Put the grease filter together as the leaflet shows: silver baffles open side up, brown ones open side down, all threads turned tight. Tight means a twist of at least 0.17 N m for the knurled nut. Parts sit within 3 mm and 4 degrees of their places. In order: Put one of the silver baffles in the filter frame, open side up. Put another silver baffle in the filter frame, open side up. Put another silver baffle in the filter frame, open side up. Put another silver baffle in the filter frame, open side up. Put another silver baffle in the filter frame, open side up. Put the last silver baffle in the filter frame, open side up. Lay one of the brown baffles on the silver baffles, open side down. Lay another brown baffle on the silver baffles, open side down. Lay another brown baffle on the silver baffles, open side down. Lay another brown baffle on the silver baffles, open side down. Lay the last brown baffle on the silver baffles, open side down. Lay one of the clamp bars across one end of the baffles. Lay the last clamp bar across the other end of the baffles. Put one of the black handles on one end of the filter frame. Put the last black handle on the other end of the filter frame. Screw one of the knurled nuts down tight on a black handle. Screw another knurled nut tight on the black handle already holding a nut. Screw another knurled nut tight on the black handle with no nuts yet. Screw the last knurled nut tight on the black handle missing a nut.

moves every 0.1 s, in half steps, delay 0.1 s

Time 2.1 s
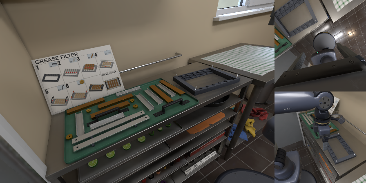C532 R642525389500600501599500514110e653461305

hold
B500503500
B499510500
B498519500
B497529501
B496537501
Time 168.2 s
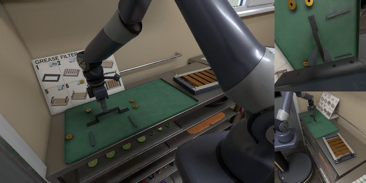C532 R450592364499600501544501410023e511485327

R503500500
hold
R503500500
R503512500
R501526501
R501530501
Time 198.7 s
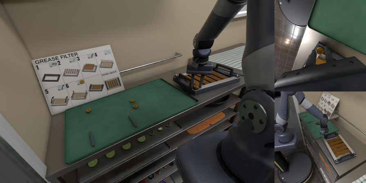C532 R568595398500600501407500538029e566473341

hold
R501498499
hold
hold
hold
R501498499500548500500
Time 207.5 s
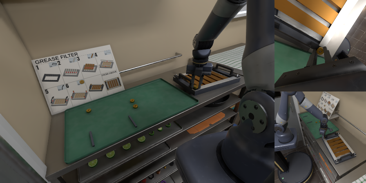C532 R568595398500600501586500449024e566473341

R501500499500608500500
R501500499500612500500
R501500499500612500500
R501500499500608500500
R501500499500610500500
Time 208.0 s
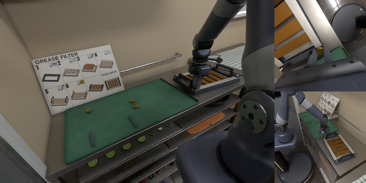C532 R568595398500600501500501400024e566473341

R501500499500602500510
R501500499500562500505
R501500499500524500500
hold
R500498500500492500500
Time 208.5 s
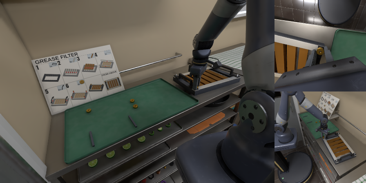C532 R568596398500600500435500424029e566473342

R500498500500452500500
R501500499500412500500
R501500499500394500500
R501498499500392500500
R500498500500390500500
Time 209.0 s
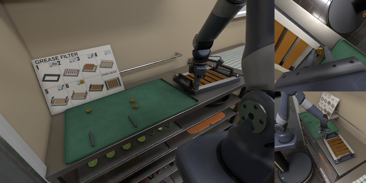C532 R568596398500600500485501401029e566473342

R499500499500390500500
R500500497499388501500
R501498499499390501500
R503498500501392501500
R501500499501392501500
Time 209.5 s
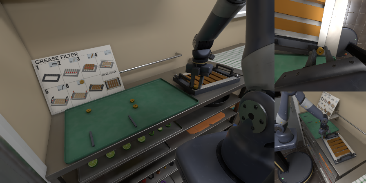C532 R568595398500600500578500438029e566473342

R500500497500390500500
R500500500500390500500
R500498500500390500500
R501498499500392500500
R501498499500390500500
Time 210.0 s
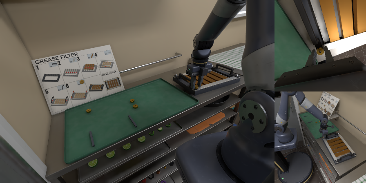C532 R568595398500600501593500536029e566473342

R501500499500390500500
R500500500500392500500
R500500500500390500500
R501498499501392501500
R500498497501390501500
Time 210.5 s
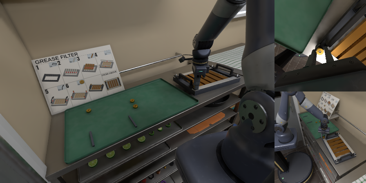C532 R568596398500600500504500600029e566473342

R500498497500392500500
R501500499501396499500
R500500500500436500500
R500500500500478500500
hold
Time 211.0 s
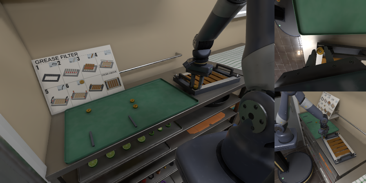C532 R568595398500600500432500574029e566473342

R501498499500500500483
hold
hold
hold
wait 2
R501498499500544500500
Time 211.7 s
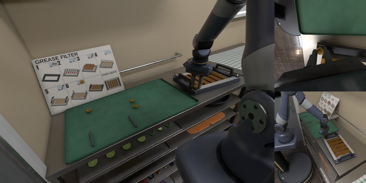C532 R568596398500600500431500573024e566473342

R501498499500586500500
R501498499500598500500
R501498499500602500500
R500498500500600500500
R500498500500600500500
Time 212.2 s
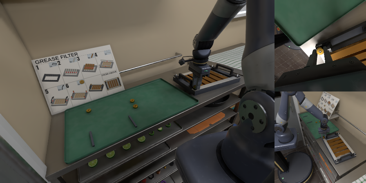C532 R568596398500600500495500600024e566473342

R500498500500602500500
R500498500500602500500
R500498500500602500500
R500498500500600500500
R500498500500600500500
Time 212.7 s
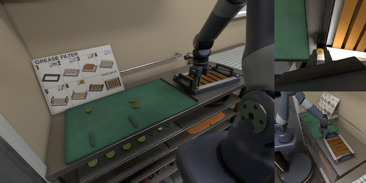C532 R568596398500600501579500561024e566473342

R500498500500602500500
R500498500500602500500
R500498500500600500500
R500498500500602500500
R501498499500600500500
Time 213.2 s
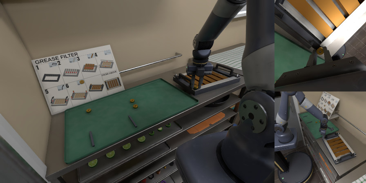C532 R568596398500600501595501469024e566473342

R501498499500602500500
R501498499500602500500
R501498499500600500500
R501498499500600500500
R501498499499604499500
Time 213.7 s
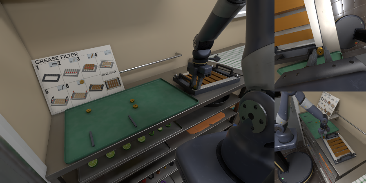C532 R568596398500600501530501404024e566473341

R501498499499602499500
R501498499500600500500
R501498499500600500500
R501498499500602500500
R500498500500596500500
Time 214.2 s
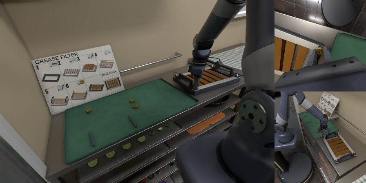C532 R568596398500600501438500422024e566473342

R500498500500560500500
hold
hold
hold
R501498499500502500510
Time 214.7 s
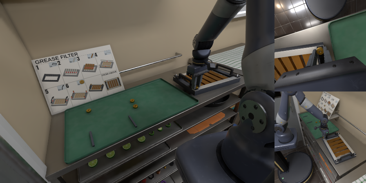C532 R568596398500600500410500457023e566473342

R501498499500502500505
hold
hold
hold
hold
R497478497500496500500
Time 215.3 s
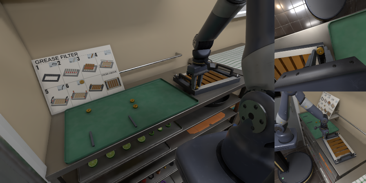C532 R568595398500600500410500457028e566473342

R487456496500490500500
R454454493500466500500
R423466488500440500500
R402480485500426500500
R398494484500422500505
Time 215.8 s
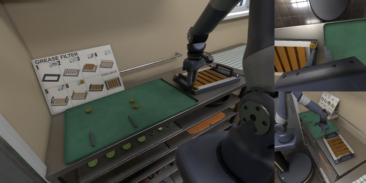C532 R558587397500600500424500435028e562470335

R392498484499418501500
R395498484499420501500
R395500484500420503500
R395500484500420503500
R393500485499418501500
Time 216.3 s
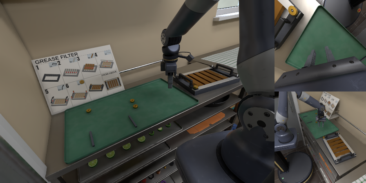C532 R529586392500600500490500401033e550470333

R393500485499418501500
R395500487499420501500
R392500484501418501500
R395500484500420503500
R396498485499422501500
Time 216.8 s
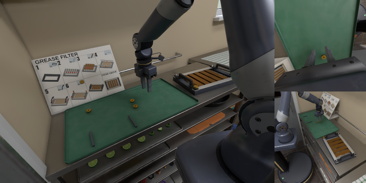C532 R498586388500600501564500423033e537474334

R395498487499420501500
R392498484500418503500
R395500484501420501500
R393500485500418500500
R395498487499418501500
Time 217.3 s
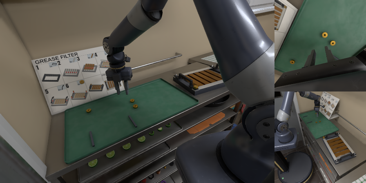C532 R468586384500600501599500489033e521482335

R396498485499420501500
R395498484500420503500
R392500484500420503500
R400506486501424501500
R409518486500430500500
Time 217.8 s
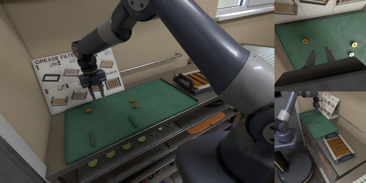C532 R438586380500600500579500562033e504496336

R443530491499454501500
R472538495500478503500
R491524497500492503500
R500508497
hold
